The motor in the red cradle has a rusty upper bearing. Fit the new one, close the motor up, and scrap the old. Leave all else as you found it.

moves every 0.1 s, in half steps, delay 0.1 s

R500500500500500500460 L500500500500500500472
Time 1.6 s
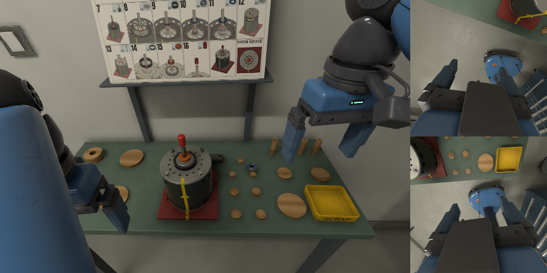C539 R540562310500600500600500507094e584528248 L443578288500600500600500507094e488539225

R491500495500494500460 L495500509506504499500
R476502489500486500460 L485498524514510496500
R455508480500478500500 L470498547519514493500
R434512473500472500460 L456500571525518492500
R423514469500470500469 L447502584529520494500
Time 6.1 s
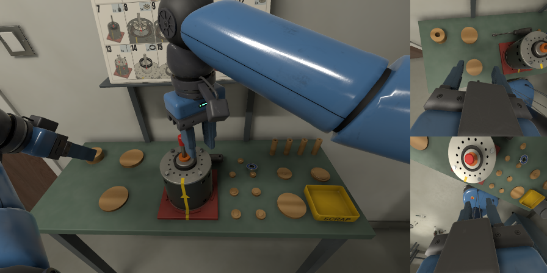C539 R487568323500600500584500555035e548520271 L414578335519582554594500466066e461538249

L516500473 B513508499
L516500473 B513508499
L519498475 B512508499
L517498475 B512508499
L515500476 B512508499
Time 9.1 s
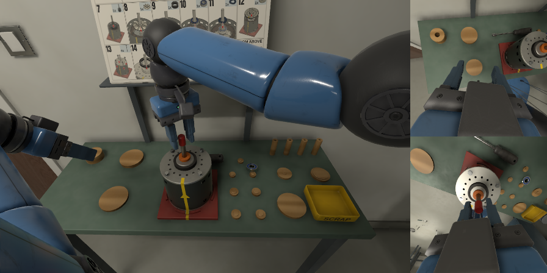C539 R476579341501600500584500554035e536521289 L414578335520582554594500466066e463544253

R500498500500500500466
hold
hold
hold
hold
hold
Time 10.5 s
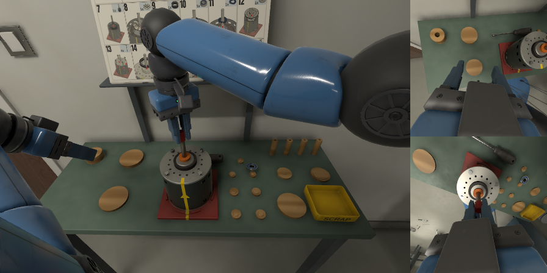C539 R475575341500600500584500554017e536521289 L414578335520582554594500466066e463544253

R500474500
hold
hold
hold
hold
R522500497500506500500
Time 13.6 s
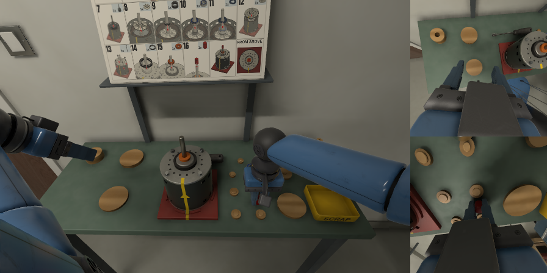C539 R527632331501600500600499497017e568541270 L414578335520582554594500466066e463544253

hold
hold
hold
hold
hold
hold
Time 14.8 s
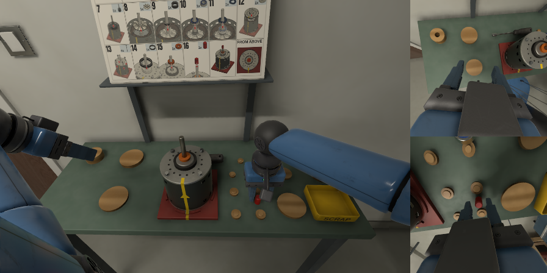C539 R527625331501600500600499497034e569542268 L414578335520582554594500466066e463544253

R479416491500488500500
R462412487500484500500
R447414481500480500500
R436420479498478500500
R428424480498476498500
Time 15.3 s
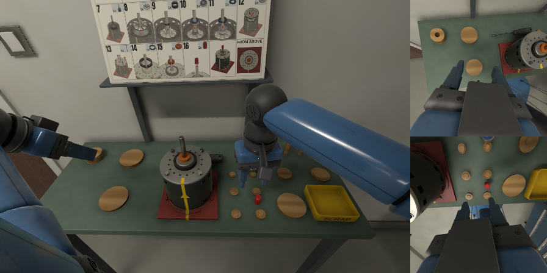C539 R519604328500600501600500509046e569543265 L414578335520582554594500466066e463544253

R423430483500476498500
R418436491500476500500
R415440502498476500500
R416444518498476500500
R416450532500476500500
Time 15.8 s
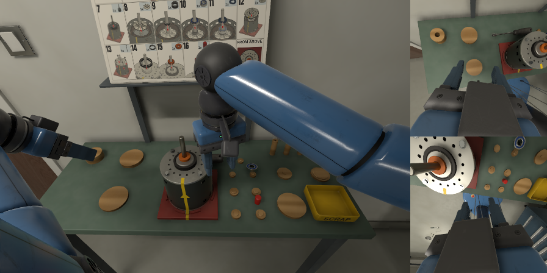C539 R498586325501600500595499531046e556538272 L414578335520582554594500466066e463544253

R420466548500478500500
R429482558500478502500
R447508556500482502500
R468532543500486502500
R485542524500492502500
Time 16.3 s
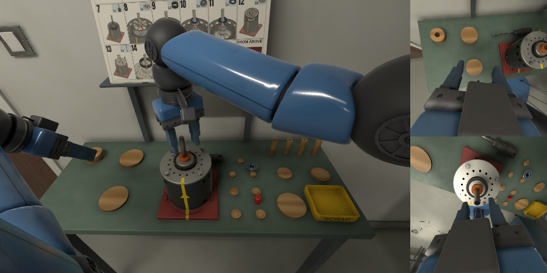C539 R477580339501600500586499552046e538524286 L414578335520582554594500466066e463544253

R495540511500496502500
R500524502
R502508500
hold
hold
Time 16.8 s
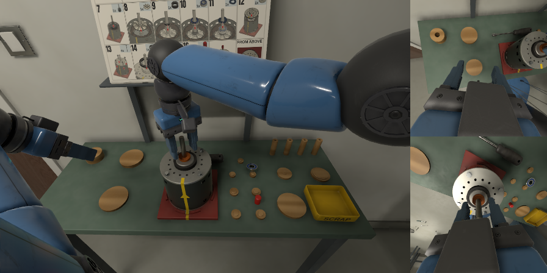C539 R475587341500600500584500554046e536521289 L414578335520582554594500466066e463544253

hold
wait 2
R500510500
R500520500
R500522500
R500520500
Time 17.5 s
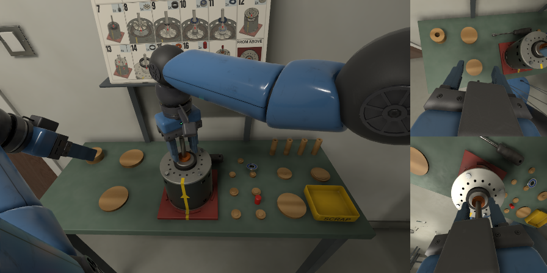C539 R476590341500600500584500554046e535520289 L414578335520582554594500466066e463544253

R500512500
R500504500
hold
R500498500500500500460
R500498500500500500460
R500500500500500500460
hold
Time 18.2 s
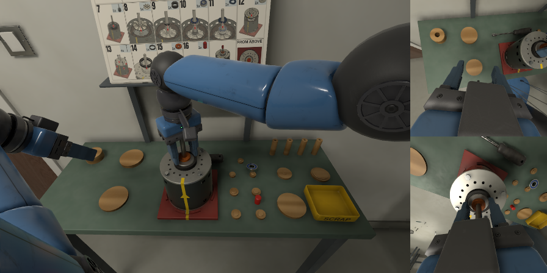C539 R475592341500600500584500554046e535520290 L414578335520582554594500466066e463544253

R500500500500500500461
hold
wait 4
R500494500
R500486500
R500478500
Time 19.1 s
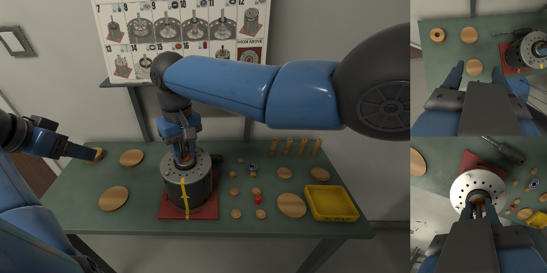C539 R475592341500600500584500554030e535520290 L414578335520582554594500466066e463544253

R502476498
R500462498
R500448500
R500440500
R500440500
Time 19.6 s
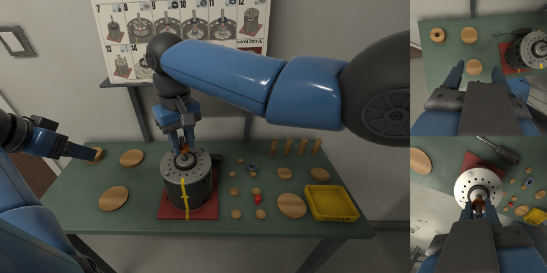C539 R475583341500600500584500554030e536521289 L414578335520582554594500466066e463544253

R500448500
R500458500
R500476500
hold
hold
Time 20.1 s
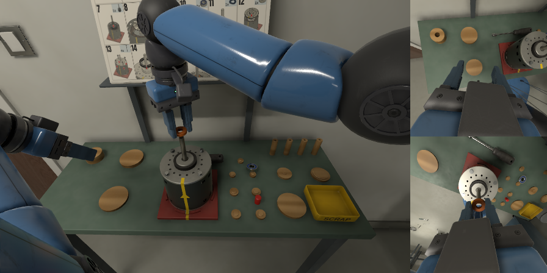C539 R475570341500600500584500554030e535520289 L414578335520582554594500466066e463544253

hold
hold
R521496505500498500500
R544496512500496500500
R569502516500494500500
R589508518500494500500
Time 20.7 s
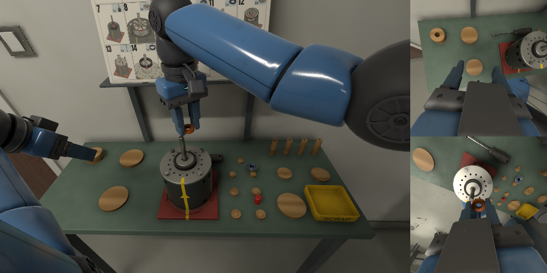C539 R482570343500600500583500556030e538522289 L414578335520582554594500466066e463544253

R599516514500494500500
R596526511500494498500
R592538509500494498500
R588546508500494498500
R584552508500496500500
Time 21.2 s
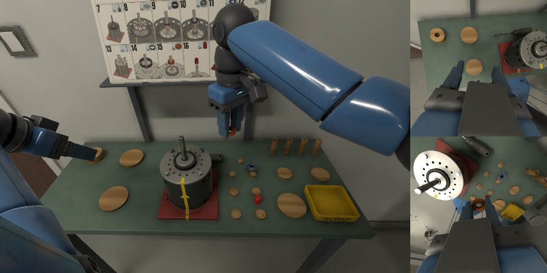C539 R506576346500600500580500561030e554532285 L414578335520582554594500466066e463544253

R580560509500496500500
R574568510502494500500
R568574511502494498500
R559578514500496498500
R549582517500496500500
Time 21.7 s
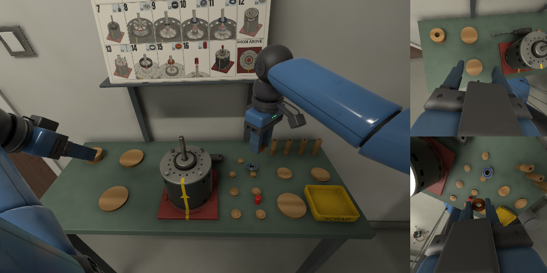C539 R529596349501600500576500565030e565538279 L414578335520582554594500466066e463544253

R541588518502496500500
R533590520502496500500
R523590517
R514586514502498500500
R507566509502498500500
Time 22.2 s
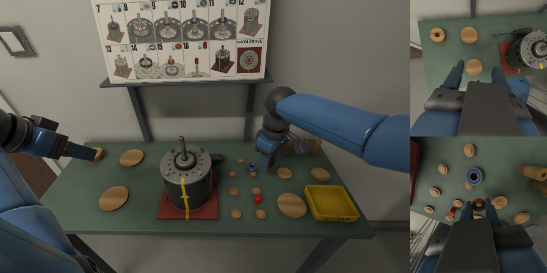C539 R538619354501600499574500567030e567537284 L414578335520582554594500466066e463544253

R503546504
R500534500
R500524500
R498512500
hold
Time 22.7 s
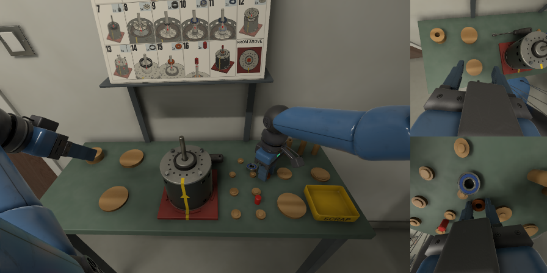C539 R539632355501600500573499568030e565532292 L414578335520582554594500466066e463544253

R500500500
hold
R500500500500500500516
hold
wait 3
R500498500
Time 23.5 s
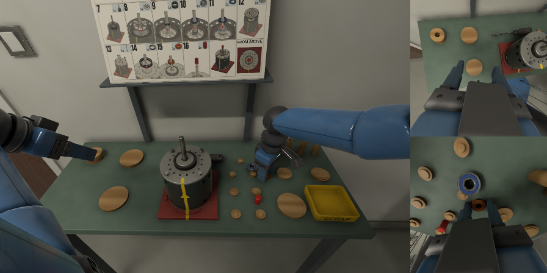C539 R539633355501600500573499568045e564532292 L414578335520582554594500466066e463544253

hold
hold
hold
R500478500500500500532
R498454500
R491430493500502500500
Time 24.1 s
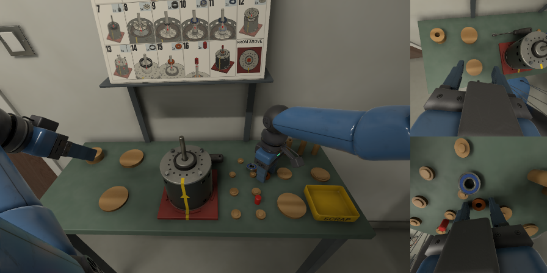C539 R539632355501600500573499568046e565533291 L414578335520582554594500466066e463544253

R480412487500504500500
R467408478500506500500
R453412470498506500500
R442418464498506500500
R436424461500506500500
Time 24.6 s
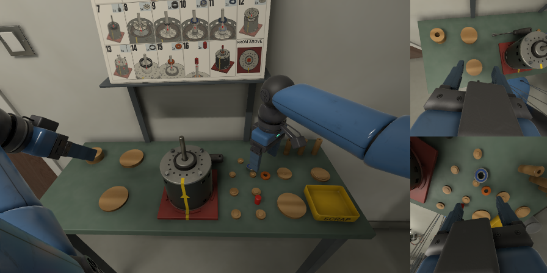C539 R532608351500600501576499565078e567538280 L414578335520582554594500466066e463544253

R430430459500506500500
R424436462498506500500
R417440467498506500500
R409446472498506500500
R406454481498506500500
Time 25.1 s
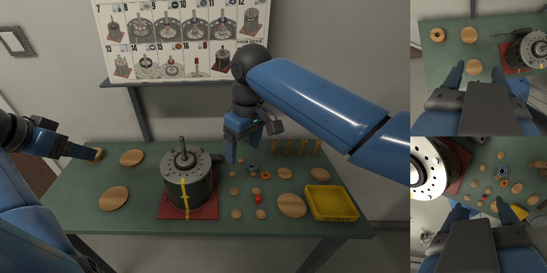C539 R512589341500600501580499560078e560537277 L414578335520582554594500466066e463544253

R402462490
R399474498500504500500
R400490506500506500500
R417512514500506502500
R440534517500504502500
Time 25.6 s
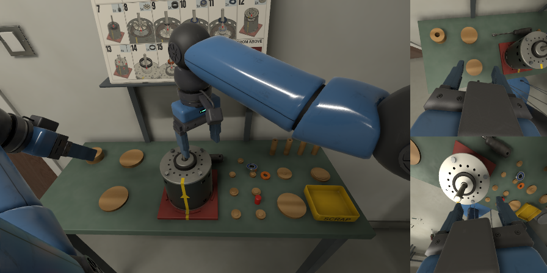C539 R484581339501600500583499556078e542527285 L414578335520582554594500466066e463544253

R467544511
R487542506
R498526502
hold
hold
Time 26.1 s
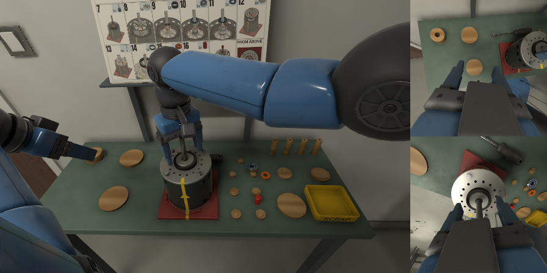C539 R475590341501600500584499555078e535520289 L414578335520582554594500466066e463544253

hold
hold
hold
hold
R500508500
R500518500
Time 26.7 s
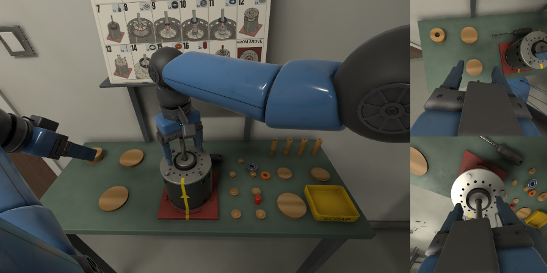C539 R475591341500600500584500555078e535520289 L414578335520582554594500466066e463544253

R500520498
R500518500
R500510500
hold
hold
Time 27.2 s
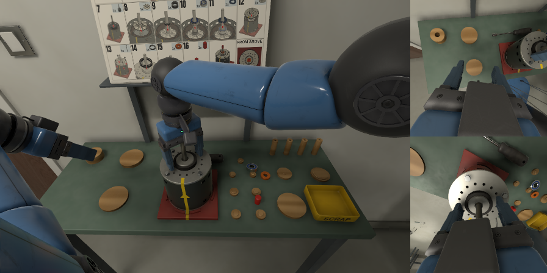C539 R475595341500600500584500555078e534519290 L414578335520582554594500466066e463544253

R502500500500502500460
R500500500500502500460
R500500500500500500460
R500498500500500500460
R502500500500500500460
R502500500500500500490
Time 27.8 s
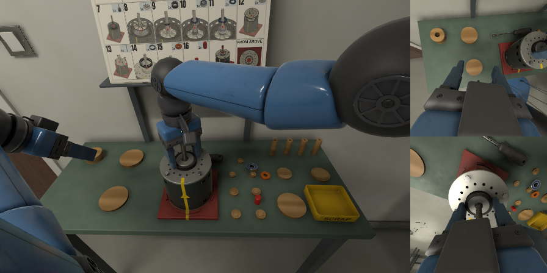C539 R475595341501600500584499554063e534519290 L414578335520582554594500466066e463544253

R502500500500500500490
R500500500500500500490
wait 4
R502492500
R500486500
R500476500
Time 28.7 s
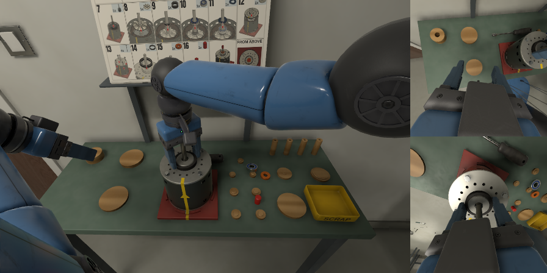C539 R475595341500600500584500554063e534519290 L414578335520582554594500466066e463544253

R500466498
R500452498
R500438500
R500432500
R500432500
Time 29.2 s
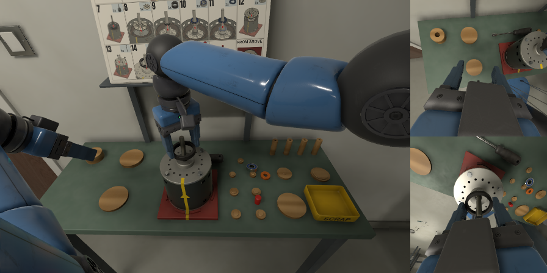C539 R475583341500600500584500554063e536521289 L414578335520582554594500466066e463544253

R500440500
R500450500
R502472500
hold
R500500498
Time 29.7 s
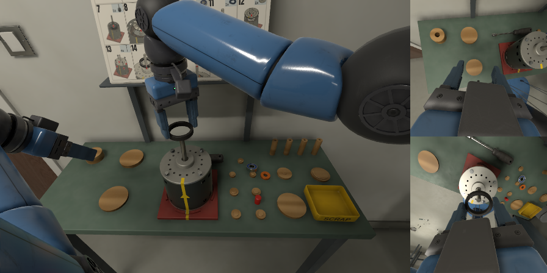C539 R475569341500600500584500554063e535520289 L414578335520582554594500466066e463544253

hold
hold
hold
R523498495500494500500
R549498489500490500500
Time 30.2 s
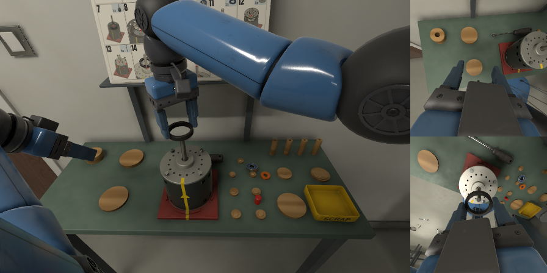C539 R476569341500600500584500555063e535520289 L414578335520582554594500466066e463544253

R572504484500488500500
R592510479500486500500
R600520476500486500500
R600530476500488500500
R596540476498488498500
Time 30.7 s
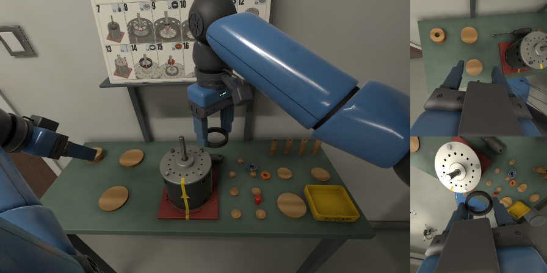C539 R496571336500600501577500564063e550533281 L414578335520582554594500466066e463544253

R592548479498486498500
R586552482500486498500
R587558484500486500500
R583562486500488500500
R581566487502488500500
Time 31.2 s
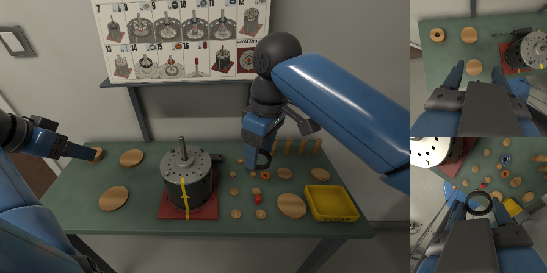C539 R524586330499600499567501574063e568542268 L414578335520582554594500466066e463544253

R577570489502488498500
R572572492500488498500
R568578492500488500500
R562582495502488500500
R552586497502490500500
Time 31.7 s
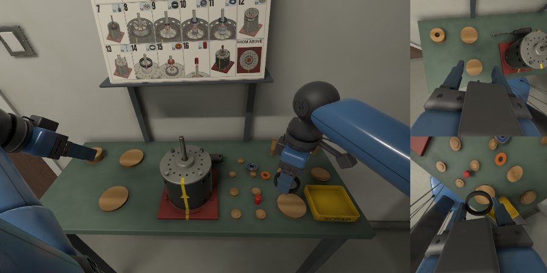C539 R544607328500600500558501581063e578545257 L414578335520582554594500466066e463544253

R538586499500492500500
R520570499500494500500
R508550501
R502536500
R500526500
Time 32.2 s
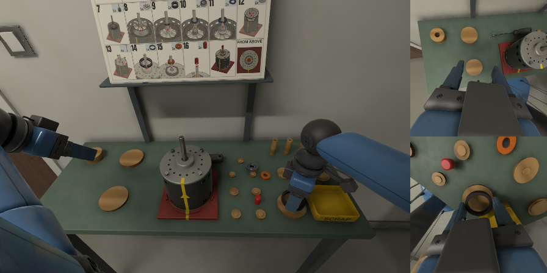C539 R551627328500600500553500585063e579545256 L414578335520582554594500466066e463544253

R500514500
hold
hold
R500500498500500500516
hold
hold
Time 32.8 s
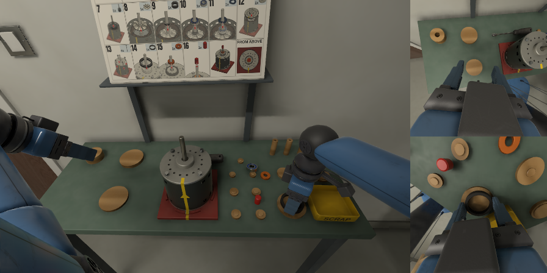C539 R551629328500600500553500585063e579545257 L414578335520582554594500466066e463544253

R500500500
hold
hold
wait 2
R500480500500500500460
R496458501500506500460
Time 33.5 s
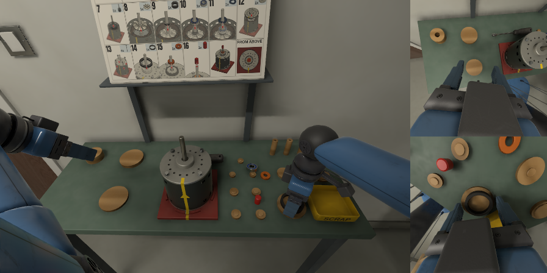C539 R551629328500600500553500585079e579545257 L414578335520582554594500466066e463544253

R482444505500524500460
R465436511500544500460
R446434520500560500460
R433438524500568500474
R425440529500572500500
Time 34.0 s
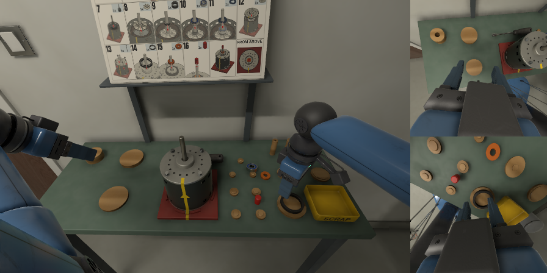C539 R544614330500600500577500564039e578545258 L414578335520582554594500466066e463544253

R425442529498572500500
R425444529498572500500
R423446529500572500500
R424446531500570500500
R422448531500570502500
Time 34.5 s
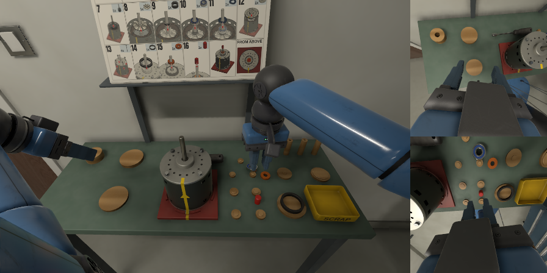C539 R523598338501600500600499501023e567541271 L414578335520582554594500466066e463544253

R418454532500570502500
R416462532500570500500
R412470533500570500500
R413482530500568502500
R427502525500562502500
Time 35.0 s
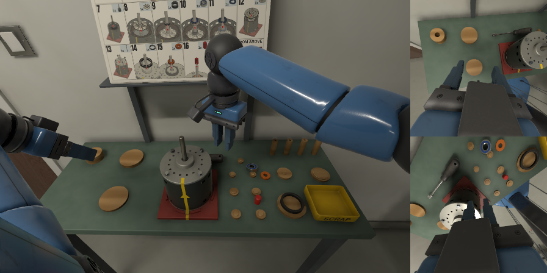C539 R500587347501600500578499438023e551531286 L414578335520582554594500466066e463544253

R444520518502552502500
R469530510502534502500
R488532504500516502500
R498520500500506502500
hold
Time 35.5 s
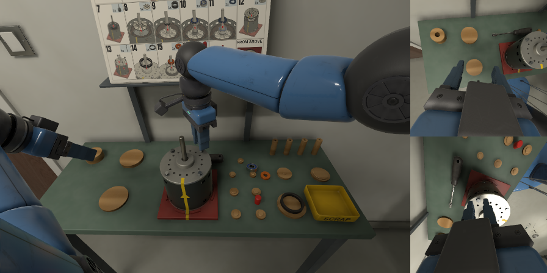C539 R486592351500600500547500412023e540521294 L414578335520582554594500466066e463544253

R502502500
hold
hold
hold
hold
R502508500
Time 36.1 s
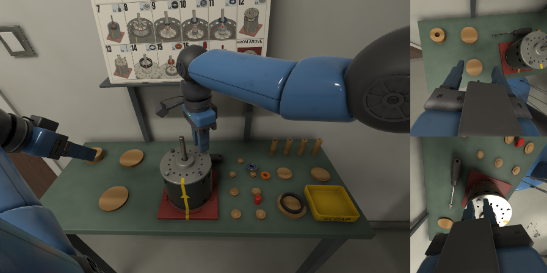C539 R486593351500600500547500412023e540521294 L414578335520582554594500466066e463544253

R502516500
R500516500
R500512500
R500508500
hold
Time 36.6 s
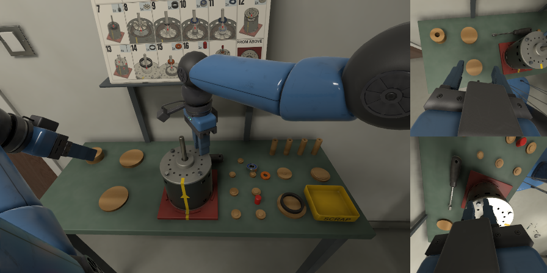C539 R487596351500600500547500412023e540520294 L414578335520582554594500466066e463544253

hold
R500500498500500498478
hold
R500498500
hold
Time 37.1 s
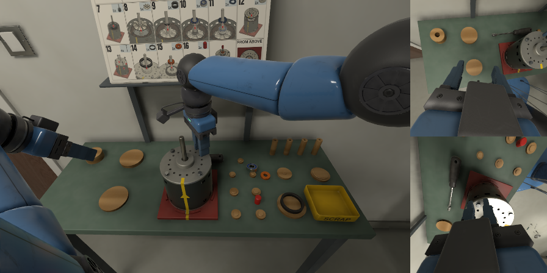C539 R487596351501600500547500412023e539520294 L414578335520582554594500466066e463544253

hold
hold
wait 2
R502500500500452500500
R502500500500404500500
R502500500500388500500
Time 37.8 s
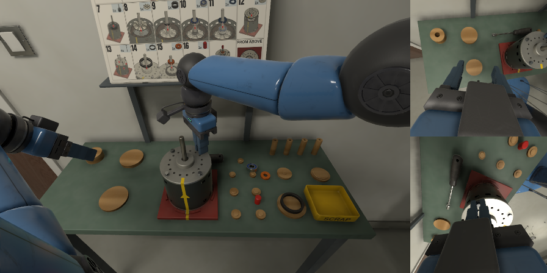C539 R486596351500600500560500420009e539520294 L414578335520582554594500466066e463544253

R500500500500388500500
R500500500500388500500
R500500500498388500500
R502500500498388500500
R502500500500388500500
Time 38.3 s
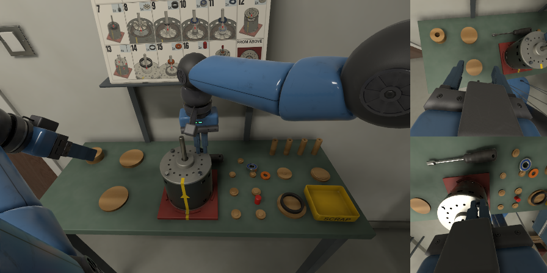C539 R486596351500600500599500514009e539520294 L414578335520582554594500466066e463544253

R500500500500388500500
R500500500500388500500
R500500500500386500500
R500500500500386500500
R500500500500388500500
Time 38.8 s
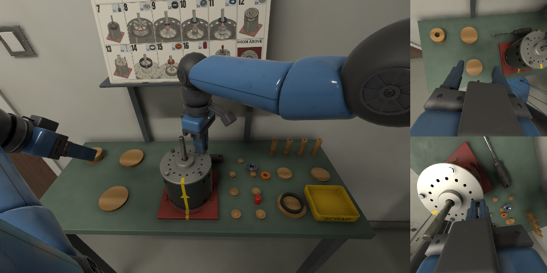C539 R487596351500600500534500594009e540520295 L414578335520582554594500466066e463544253

R500500500500388500500
R500500500500388500500
R500500500500388500500
R500500500500388500500
R500500500500388500500
